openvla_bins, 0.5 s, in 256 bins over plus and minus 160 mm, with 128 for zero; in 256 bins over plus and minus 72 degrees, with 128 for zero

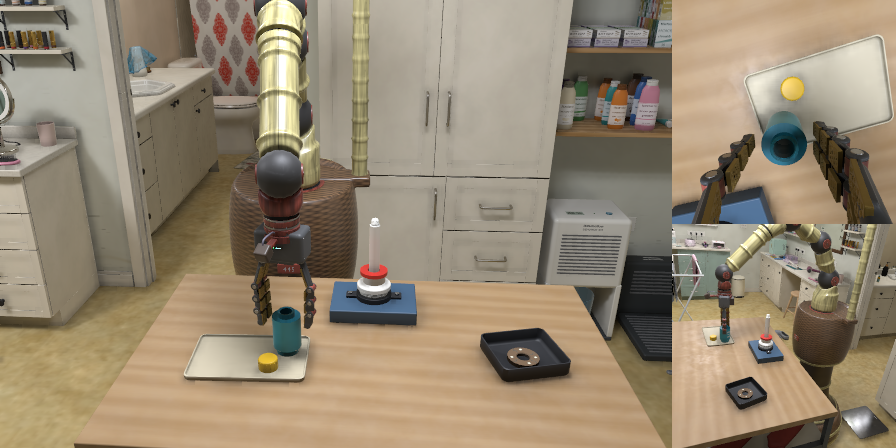R -93 170 1152, 1 92 39, -96 -11 27, 74. Base. Camera 1545, -1 -92 -39

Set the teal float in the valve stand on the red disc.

128 132 131 128 128 128 91 128 128 128
